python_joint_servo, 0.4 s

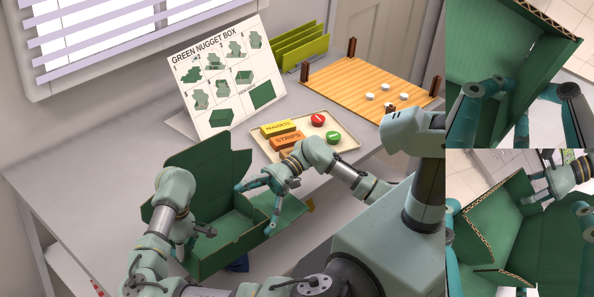R joints 29 25 -20 90 124 -89 22, 508 -63 91, 8 95 -30, 87 8 48, 142, tips 0 -87 144, 69 40 147, -85 52 136. L joints 63 26 -64 90 110 -127 67, 528 144 38, 0 0 -100, -83 56 0, 6, tips 0 12 143, 12 -6 143, -8 -1 142. Torso joints 411. Base. Camera -269 710 1164, 58 -52 -63, -66 -75 0
right.servo_j([0.502, 0.433, -0.347, 1.575, 2.159, -1.551, 0.388])
right.gripper.move(0.142)
right.move_thumb(0.000, -0.087, 0.144)
right.move_index(0.069, 0.040, 0.147)
right.move_middle(-0.085, 0.052, 0.136)
left.servo_j([1.092, 0.462, -1.118, 1.575, 1.920, -2.216, 1.164])
left.gripper.move(0.006)
left.move_thumb(0.000, 0.012, 0.143)
left.move_index(0.012, -0.006, 0.143)
left.move_middle(-0.008, -0.001, 0.142)
torso.move(0.411)
base.move(0.000, 0.000, 0.000)

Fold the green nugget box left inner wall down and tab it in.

right.servo_j([0.502, 0.431, -0.347, 1.571, 2.160, -1.549, 0.389])
right.move_thumb(0.000, -0.085, 0.145)
right.move_index(0.068, 0.039, 0.147)
right.move_middle(-0.081, 0.047, 0.139)
left.servo_j([1.069, 0.453, -1.115, 1.560, 1.889, -2.202, 1.146])
left.gripper.move(0.000)
left.move_thumb(0.000, 0.009, 0.142)
left.move_index(0.004, -0.003, 0.140)
left.move_middle(-0.004, -0.003, 0.141)
